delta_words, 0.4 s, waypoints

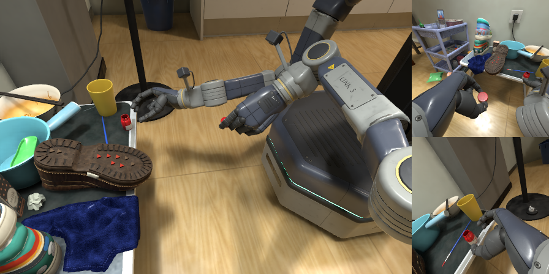R -185 486 571, -77 45 -45, -50 0 86, 45, tips 15 17 124, 24 77 125, 6 77 125, -10 40 66, -22 39 60. L 67 395 441, -47 81 35, 62 3 78, 10, tips 15 -30 124, 16 -65 125, 6 -45 63, -10 -43 56, -22 -42 51. Camera 794, 2 71 70, 100 -3 0

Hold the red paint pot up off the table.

R right 0 tipaway 0 open 1t500500500i500500500m500500500r500500500l500500500 L right 13 up 45 away 59 tipnear 1 cw 15 tipleft 1 close 10t502483495i502518494m500500500r500500500l500500500
